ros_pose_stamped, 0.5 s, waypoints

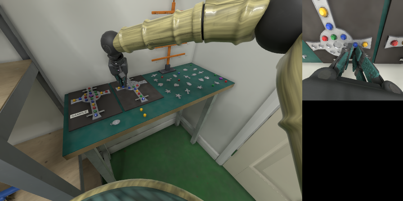R 522 467 37, 27 21 -94, -60 80 0, 11. Camera 122 43 369, 66 39 -64, 51 -86 0
pose: {position: {x: 0.5219, y: 0.4671, z: 0.0370}, orientation: {x: -0.313, y: 0.934, z: 0.057, w: 0.163}}
gripper: {position: 0.0114}

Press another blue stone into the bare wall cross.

pose: {position: {x: 0.5228, y: 0.4677, z: 0.0399}, orientation: {x: -0.314, y: 0.933, z: 0.056, w: 0.164}}
gripper: {position: 0.0264}
